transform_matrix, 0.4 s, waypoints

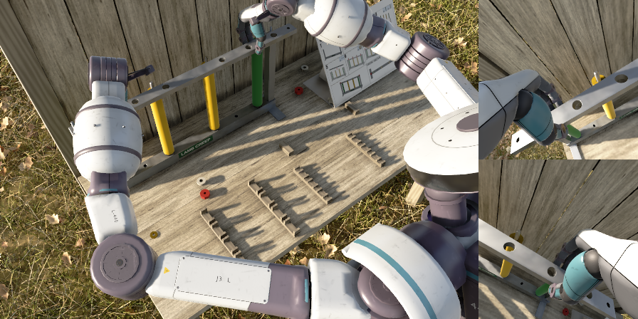R 898 -99 416, -1 0 -100, 100 -1 -1, 34, tips 21 31 153, 33 85 154, 9 85 154. L 903 370 416, -1 0 -100, -100 2 1, 34, tips 22 -31 153, 34 -84 155, 9 -85 154. Base. Camera -29 574 1326, 51 -33 -80, -58 -82 -4
right matrix: 0.006 1.000 -0.014 0.898 1.000 -0.006 -0.003 -0.099 -0.003 -0.014 -1.000 0.416; gripper: 0.034; thumb: 0.021 0.031 0.153; index: 0.033 0.085 0.154; middle: 0.009 0.085 0.154
left matrix: -0.018 -1.000 -0.006 0.903 -1.000 0.018 0.002 0.370 -0.002 0.006 -1.000 0.416; gripper: 0.034; thumb: 0.022 -0.031 0.153; index: 0.034 -0.084 0.155; middle: 0.009 -0.085 0.154
base: 0.000 0.000 0.000

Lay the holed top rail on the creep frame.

right matrix: -0.003 1.000 -0.002 0.921 1.000 0.003 -0.001 -0.082 -0.001 -0.002 -1.000 0.427; gripper: 0.019; thumb: 0.025 0.064 0.142; index: 0.032 0.068 0.150; middle: 0.008 0.069 0.148
left matrix: -0.011 -1.000 0.007 0.924 -1.000 0.011 0.004 0.387 -0.004 -0.007 -1.000 0.428; gripper: 0.019; thumb: 0.025 -0.065 0.141; index: 0.032 -0.066 0.149; middle: 0.008 -0.069 0.148
